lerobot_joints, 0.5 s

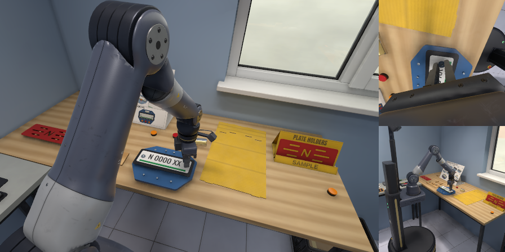R joints 13 46 89 0 46 -127, 507 -103 865, -1 0 -100, -91 -42 1, 16. Torso joints 515. Base. Camera 3 -216 1426, 78 17 -60, 25 -97 5
{"j1.pos": 12.8, "j2.pos": 45.6, "j3.pos": 88.8, "j4.pos": -0.4, "j5.pos": 45.8, "j6.pos": -127.3, "grip.pos": 14, "t1.pos": 514.6, "forward.pos": 0.0, "left.pos": 0.0, "turn_left.pos": 0.0}

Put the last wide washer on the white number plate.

{"j1.pos": 12.7, "j2.pos": 46.4, "j3.pos": 88.9, "j4.pos": -0.5, "j5.pos": 44.8, "j6.pos": -127.1, "grip.pos": 0, "t1.pos": 514.6, "forward.pos": 0.2, "left.pos": 0.3, "turn_left.pos": 0.0}
